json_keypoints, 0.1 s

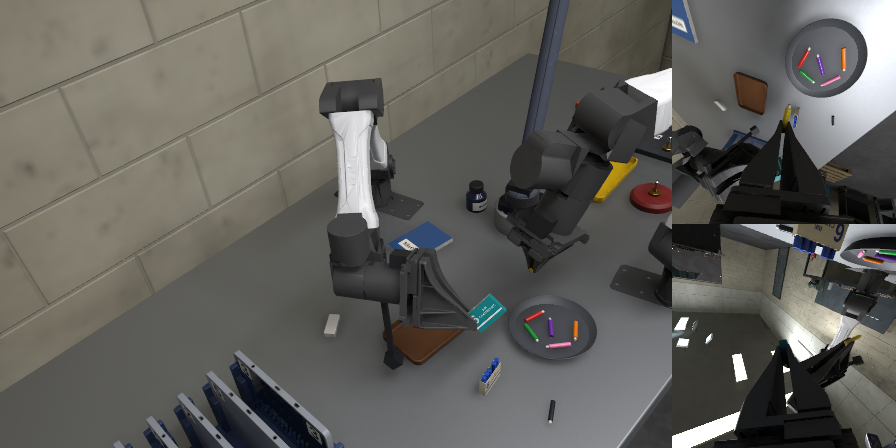R 393 91 140, -29 96 3, -88 -25 -39, 9. L 251 128 151, 30 -29 -91, 23 95 -23, 6. Camera 909 357 792, -57 -54 -62, -59 79 -14
{"right": {"points": [427.7, -23.4, 135.7, 405.8, 95.1, 145.4, 379.9, 87.6, 133.8]}, "left": {"points": [214.7, 162.9, 259.6, 254.1, 139.9, 147.8, 248.1, 115.2, 153.9]}}

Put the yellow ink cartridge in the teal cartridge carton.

{"right": {"points": [427.6, -23.4, 135.7, 404.7, 94.8, 144.9, 380.8, 87.9, 134.2]}, "left": {"points": [228.8, 166.0, 275.3, 276.7, 133.8, 169.4, 264.7, 113.9, 172.7]}}
